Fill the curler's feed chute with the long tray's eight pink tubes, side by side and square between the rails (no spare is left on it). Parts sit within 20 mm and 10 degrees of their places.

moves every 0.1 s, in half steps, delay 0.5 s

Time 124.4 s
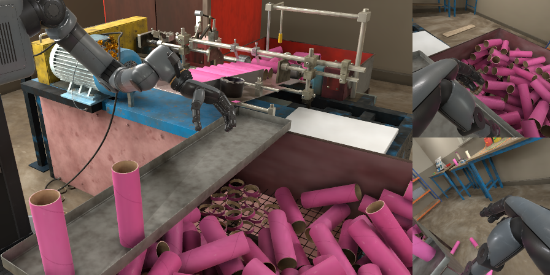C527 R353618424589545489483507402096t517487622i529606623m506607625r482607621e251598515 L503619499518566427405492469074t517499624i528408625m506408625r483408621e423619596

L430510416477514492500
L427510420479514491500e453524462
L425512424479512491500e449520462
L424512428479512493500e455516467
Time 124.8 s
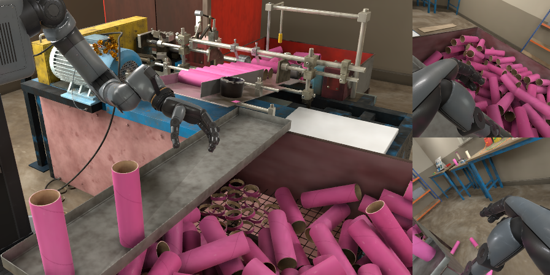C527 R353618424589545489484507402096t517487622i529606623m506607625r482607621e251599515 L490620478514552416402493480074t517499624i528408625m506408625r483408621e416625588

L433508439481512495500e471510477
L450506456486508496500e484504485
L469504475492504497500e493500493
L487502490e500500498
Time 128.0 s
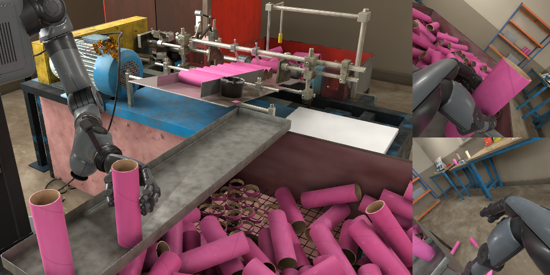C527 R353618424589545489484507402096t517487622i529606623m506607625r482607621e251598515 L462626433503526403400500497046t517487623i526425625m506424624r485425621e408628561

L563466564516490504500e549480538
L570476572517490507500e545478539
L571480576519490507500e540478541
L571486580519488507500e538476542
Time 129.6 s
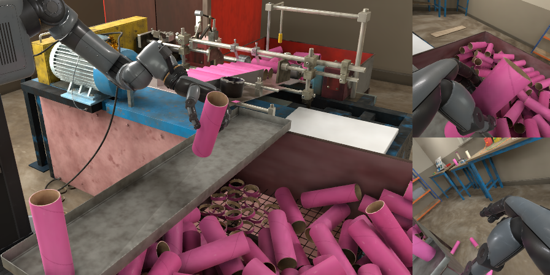C527 R354618424589545489484507402096t517487622i529606623m506607625r482607621e251598515 L505609492518567428405491469046t517487623i526425625m506424624r485425621e433611593

L523492603521488507500
L516492604523488508500
L512492603523488508500
L508492604523486508500e491470543
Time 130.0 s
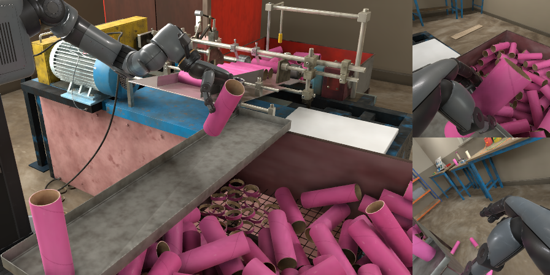C527 R353618424589545489484507402096t517487622i529606623m506607625r482607621e251599515 L513608514519578441409491459046t517487623i526425625m506424624r485425621e435605603

L504492606523486510500e489470543
L500492605523488510500e488472541
L496492605523488508500
L490492604523486508500
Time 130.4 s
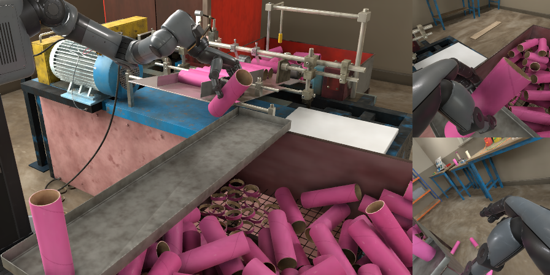C527 R353618424589545489484507402096t517487622i529606623m506607625r482607621e251598515 L517606537520588456414494449046t517487623i526425625m506424624r485425621e434600611

L486494603523486510500
L480494602523486510500
L477498600523486508500
L473504599525486508500e468482538
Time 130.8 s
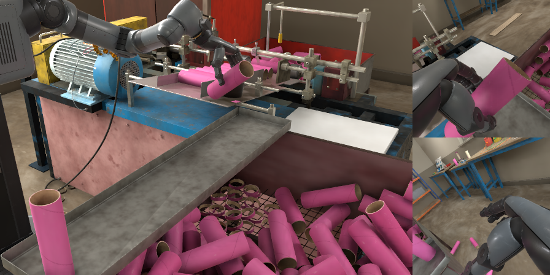C527 R353618424589545489484507402096t517487622i529606623m506607625r482607621e251598515 L518605561518595473420498441046t517487623i526425625m506424624r485425621e431594621

L469512598525486510500e464482537
L463518595525486510500e458488534
L459522593525486510500e455494531
L453526592525486510500e453496529
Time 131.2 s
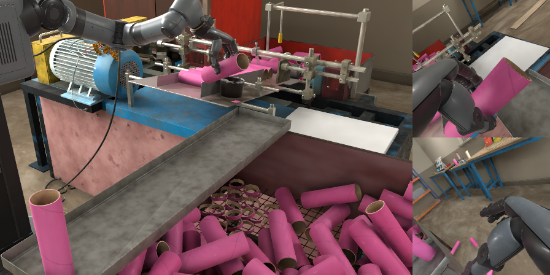C527 R353618424589545489484507402096t517487622i529606623m506607625r482607621e251598515 L514604584514599491426504433046t517487623i526425625m506424624r485425621e425591628

L450526589525486510500e451496529
L446528585525486508500e449494527
L445530581525486508500e450492525
L444534576523486510500e450492523
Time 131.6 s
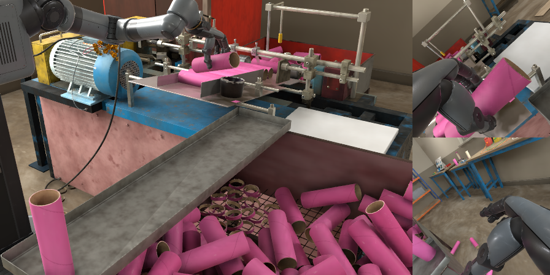C527 R353618424589545489484507402096t517487622i529606623m506607625r482607621e251598515 L506608605507599510433512427046t517487623i526425625m506424624r485425621e416589636

L447536567521486509500e455492519
L458528548515490506500
L473520532512494504500
L488510514
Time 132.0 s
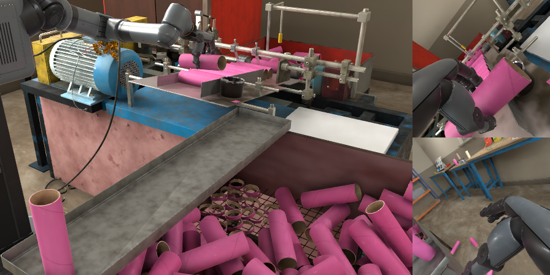C527 R353618424589545489484507402096t517487622i529606623m506607625r482607621e251598515 L495614625499596528440521423046t517487623i526425625m506424624r485425621e405588642

hold
L500500500
hold
L500502500
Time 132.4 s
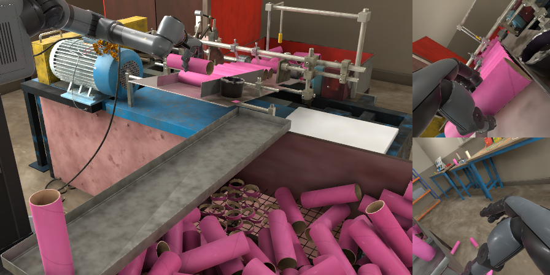C527 R353618424589545489484507402096t517487622i529606623m506607625r482607621e251598515 L485620637492592539444528422046t517487623i526425625m506424624r485425621e397586645

L498518500
L496534499498500498500
L496550499
L498558500e494508499
L500552500e498506498
L500542500498502500500t500487499i500507499m500503499r500502500e496506497
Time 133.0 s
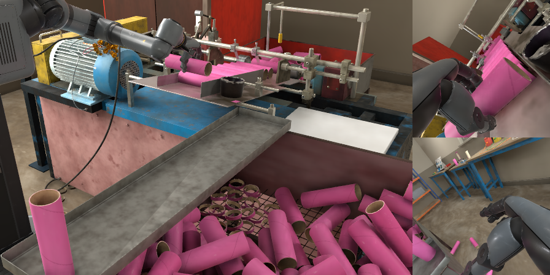C527 R353618424589545489484507402096t517487622i529606623m506607625r482607621e251598515 L485621637492592539444529422046t517487623i526425625m506424624r485425621e396587645

L500530500t500496500i500502500m500501500r500501500
L498518500t500501500i500499500m500499500r500499500
L498508500t500501500
Lt500501500i500498500m500498500r500498500
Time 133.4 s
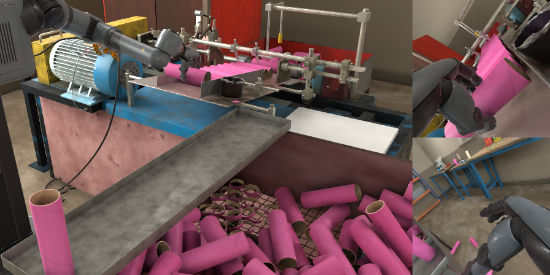C527 R353618424589545489484507402096t517487622i529606623m506607625r482607621e251598515 L484632637493592539445529422046t517487623i526425625m506424624r485425621e395589645

Lt500502500i500498500m500498500r500497500
Lt500506500i501493500m500494500r499493500
Lt500508500i501490500m500493500r499491500
Lt500509500i501493500
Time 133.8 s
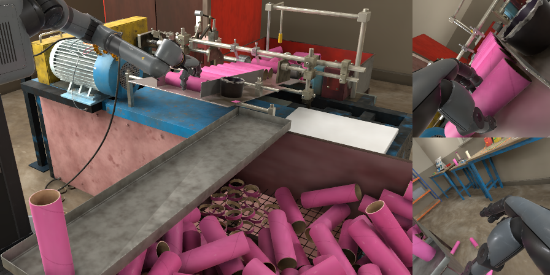C527 R353618424589545489484507402096t517487622i529606623m506607625r482607621e251598515 L484638637493592538444528422048t517488624i526423625m506423624r485425621e395590644

Lt500509500i500498500
L500498498t500509500
L501484492
L502464484t501507499
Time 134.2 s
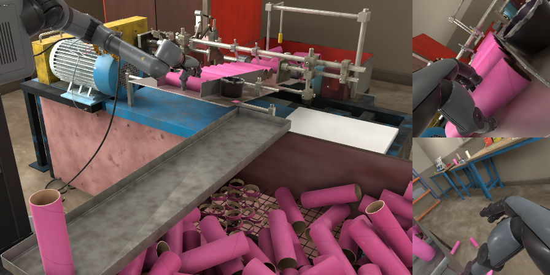C527 R353618424589545489484507402096t517487622i529606623m506607625r482607621e251598515 L484638637493592538444528422054t517489624i527418625m506419624r484419621e395590644

L508442475t500499500
L513432466498502498500t500501500i501494500m500493500r499494500e527490498
L525434453492506497500e535492493
L539446441486508496500t500501500m500495500e543500486
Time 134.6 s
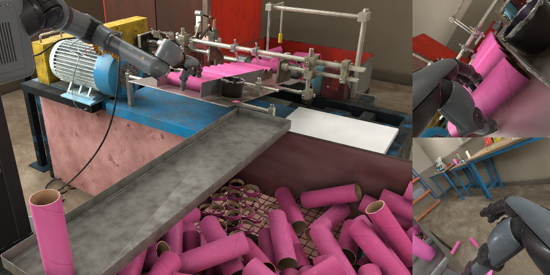C527 R353618424589545489484507402096t517487622i529606623m506607625r482607621e251598515 L484637637493592538444528422064t516495624i527414625m506414624r484414621e395590644

L549462429481510495500e552506480
L555476419479514495500e552508476
L554486413477516492500e551512471
L551490409477514492500e547512471
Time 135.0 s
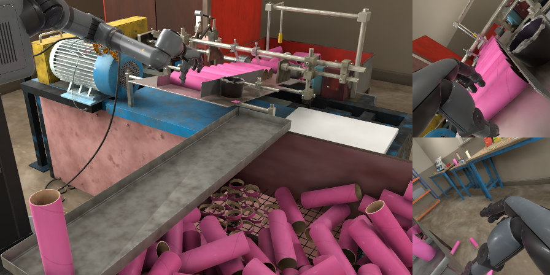C527 R353618424589545489484507402096t517487622i529606623m506607625r482607621e251599515 L487625631495593537443527422070t517498624i527411625m506411624r484411621e400589643

L545492408477514492500e545514469
L541492405477516492500e542514466
L535494402475516492500e538514465
L532496400475514492500e536514465
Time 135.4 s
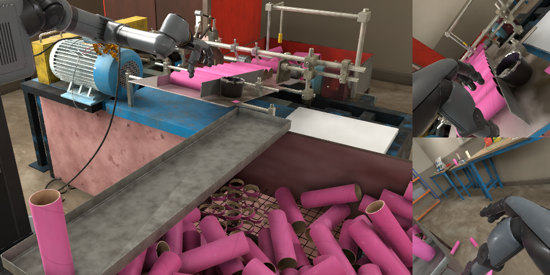C527 R353618424589545489483507402096t517487622i529606623m506607625r482607621e251598515 L497617614501597523437519424074t517499624i528408625m506408624r483408621e411590638

L526498399477514492500
L522500398477514492500
L518502398477514492500
L512506397477514492500
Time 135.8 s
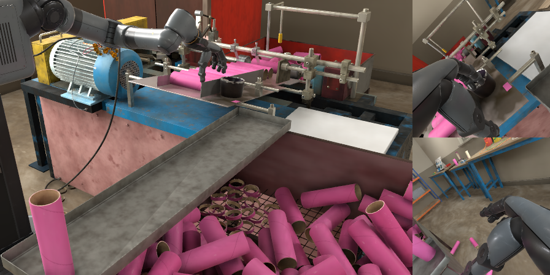C527 R353618424589545489483507402096t517487622i529606623m506607625r482607621e251598515 L507616593507600506430509429074t517499624i528408625m506408624r483408621e421593631

L508506396477514492500
L504506397479514493500e518518462
L498508396479514493500e516516464
L492508396479512493500
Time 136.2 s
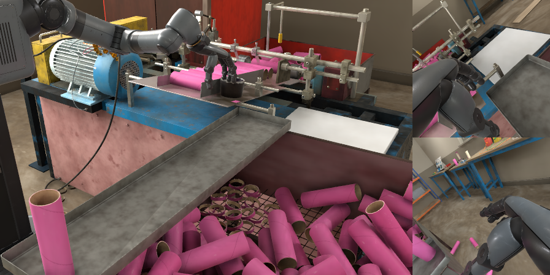C527 R353618424589545489483507402096t517487622i529606623m506607625r482607621e251599515 L512615570512599488423501436074t517499624i528408625m506408624r483408621e428597622

L488506397477512492500
L486506397477514494500
L481508398479514495500
L475508399479512493500e502520462
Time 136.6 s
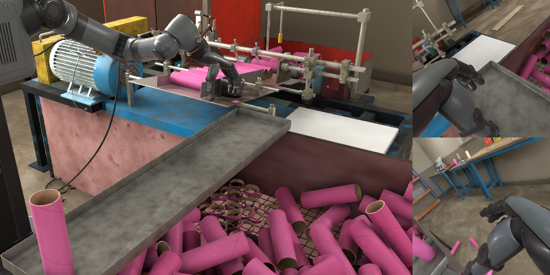C527 R353618424589545489483507402096t517487622i529606623m506607625r482607621e251599515 L514616547515595471417496445074t517499624i528408625m506408624r483408621e432601613

L471508400479512493500
L467506402479514493500
L463506401481514493500
L458508404481512495500e492522460
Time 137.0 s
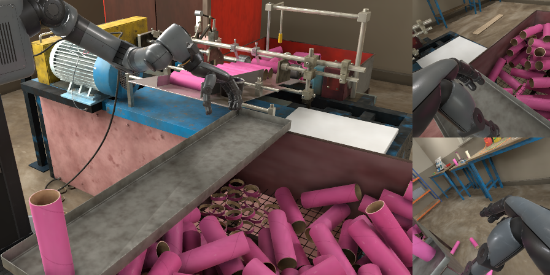C527 R353618424589545489483507402096t517487622i529606623m506607625r482607621e251599515 L511617524515588455411492454074t517499624i528408625m506408624r483408621e433607603

L454508406479512495500e490522462
L452508408479512495500e485522463
L447508409481512493500e484522461
L443506410481512493500e482522461
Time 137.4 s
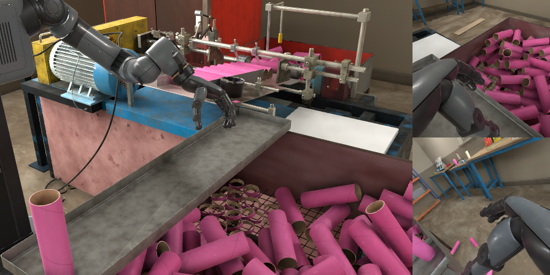C527 R353618424589545489483507402096t517487622i529606623m506607625r482607621e251598515 L503619499514578440407490466074t517499624i528408625m506408624r483408621e432612595

L440508414481512495500e478524462
L436508417481512495500e475522464
L434508419481512493500e473522463
L429508420481512493500e471522463
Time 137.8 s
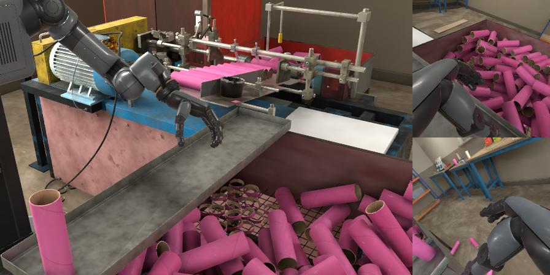C527 R353618424589545489483507402096t517487622i529606623m506607625r482607621e251598515 L493620480511569429404489475074t517499624i528408625m506408624r483408621e430616586

L427508424481512495500e467520465
L424506426481512495500e465518464
L422508429481512495500e463518466
L417508433481512495500e461518466
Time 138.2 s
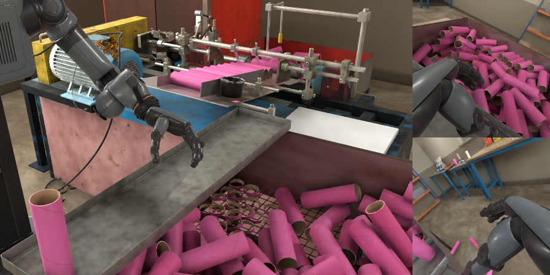C527 R353618424589545489483507402096t517487622i529606623m506607625r482607621e251598515 L480621462507558419402491485074t517499624i528408625m506408624r483408621e425621577

L415508436481512495500e460514468
L414508438483512495500e478504472
L417508445483512495500e486502474
L428506453484510496500e480504475
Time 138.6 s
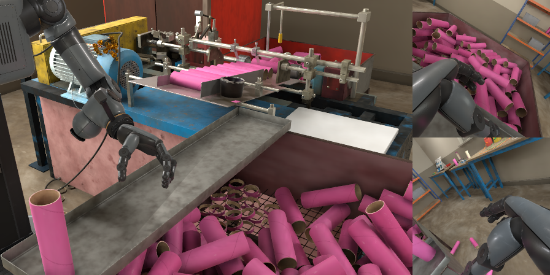C527 R353618424589545489483507402096t517487622i529606623m506607625r482607621e251598515 L463622445502546411400494495074t517499624i528408625m506408624r483408621e417625569

L446504467488508496500e477504480
L467502481e484502487
L485502492498502500500e493502495
Le500502500
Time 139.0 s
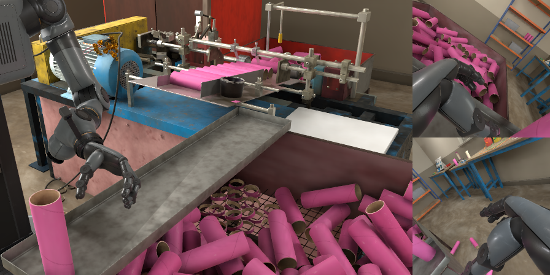C527 R353618424589545489483507402096t517487622i529606623m506607625r482607621e251598515 L444623431495534406400498504074t517499624i528408625m506408624r483408621e411627563

hold
hold
L497498483498500500500
L493498465
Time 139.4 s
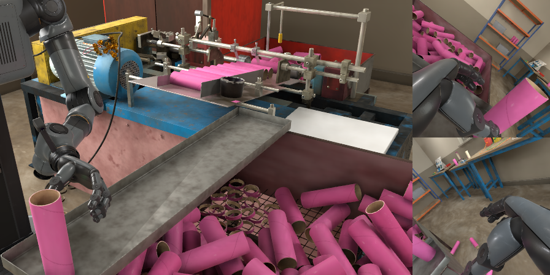C527 R353618424589545489484507402096t517487622i529606623m506607625r482607621e251598515 L434624425492527404400500509074t517499624i528408625m506408624r483408621e408627560

L491502452498500502500
L494506448
L495508451
L497510457t500497500i500502500m500503500r500502500e504480460
